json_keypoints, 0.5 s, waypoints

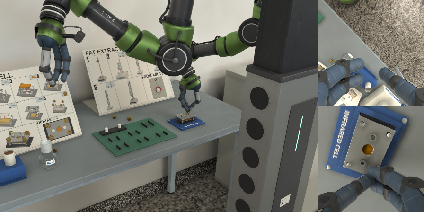R 398 -75 58, 1 0 -100, 90 44 1, 0, tips 0 -4 144, 12 3 146, -12 5 146. L 190 569 370, 0 0 -100, -67 74 0, 19, tips 0 19 146, 12 -17 146, -12 -17 146. Base. Camera -678 854 681, 75 -53 -40, -57 -82 2
{"right": {"points": [396.6, -75.0, 178.0, 388.9, -79.3, 57.9, 406.8, -70.5, 58.1], "thumb": [0.0, -4.4, 143.5], "index": [11.5, 2.9, 145.8], "middle": [-11.5, 5.0, 145.8]}, "left": {"points": [190.1, 568.5, 489.7, 177.0, 583.2, 369.7, 203.3, 553.9, 369.7], "thumb": [0.0, 19.1, 145.7], "index": [11.5, -17.5, 146.2], "middle": [-11.5, -17.4, 146.2]}, "base": [0.0, 0.0, 0.000]}

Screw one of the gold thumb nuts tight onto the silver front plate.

{"right": {"points": [398.5, -70.8, 175.4, 391.9, -63.9, 55.4, 405.6, -78.5, 55.5], "thumb": [0.0, -0.3, 142.1], "index": [11.5, -0.8, 144.2], "middle": [-11.5, 1.4, 144.4]}, "left": {"points": [190.1, 568.5, 489.8, 177.0, 583.3, 369.8, 203.5, 553.7, 369.8], "thumb": [0.0, 19.2, 144.9], "index": [11.5, -17.5, 145.5], "middle": [-11.5, -17.5, 145.5]}, "base": [0.0, 0.1, 0.000]}
